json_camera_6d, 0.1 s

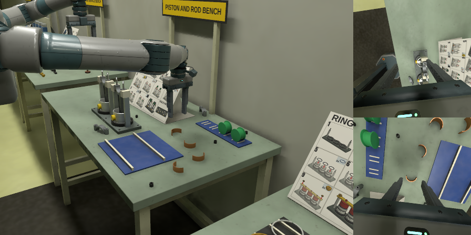R 3 -21 1352, -2 92 38, -79 22 -57, 65. L -462 -337 1528, -1 93 38, 82 -21 54, 100. Base. Camera 604, 1 -92 -38
{"right": {"position": [0.003, -0.021, 1.352], "rotation": [0.611, 0.310, -0.729, -0.792, 0.220, -0.570], "gripper": 0.065}, "left": {"position": [-0.462, -0.337, 1.528], "rotation": [-0.576, -0.315, 0.754, 0.817, -0.208, 0.537], "gripper": 0.100}, "base": [0.000, 0.000, 0.000]}

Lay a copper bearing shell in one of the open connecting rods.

{"right": {"position": [0.003, 0.006, 1.364], "rotation": [0.610, 0.310, -0.729, -0.792, 0.225, -0.567], "gripper": 0.065}, "left": {"position": [-0.461, -0.337, 1.528], "rotation": [-0.576, -0.315, 0.754, 0.817, -0.208, 0.537], "gripper": 0.100}, "base": [0.000, 0.000, -0.001]}
